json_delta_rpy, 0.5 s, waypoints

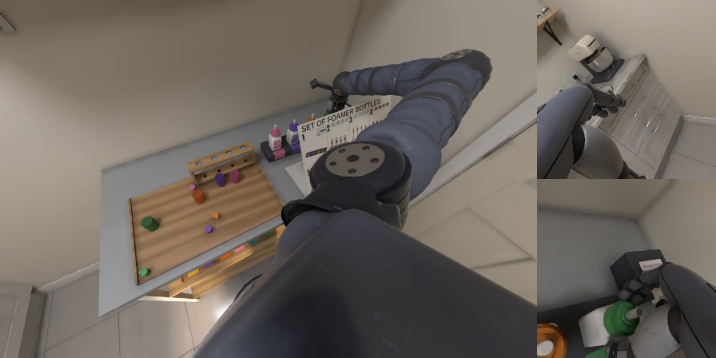R 286 -797 125, -1 1 -100, 26 -96 -1, 50, tips 15 14 124, 24 80 126, 7 79 125, -10 41 66, -22 39 59. L 429 419 316, 32 11 -94, -88 -32 -34, 96, tips 15 12 123, 21 -106 124, 4 -106 125, -13 -107 122, -28 -104 102. Base. Head -54 55. Camera 92 -58 633, 34 -46 -82, -81 -59 0

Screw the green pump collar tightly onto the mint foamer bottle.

{"right": {"position": {"x": -0.5, "y": -1.9, "z": 1.2}, "rotation": {"roll": 0.0, "pitch": -0.5, "yaw": 32.2}, "grip": 0.53, "thumb": {"thumb_x": 0.0, "thumb_y": -0.1, "thumb_z": 0.0}, "index": {"index_x": 0.0, "index_y": 0.7, "index_z": 0.0}, "middle": {"middle_x": 0.0, "middle_y": -0.1, "middle_z": 0.0}, "ring": {"ring_x": 0.0, "ring_y": -0.1, "ring_z": -0.8}, "little": {"little_x": 0.3, "little_y": 0.1, "little_z": -0.4}}, "left": {"position": {"x": 0.2, "y": 0.0, "z": -0.2}}, "head": {"pan": 0.1, "tilt": 0.0}}
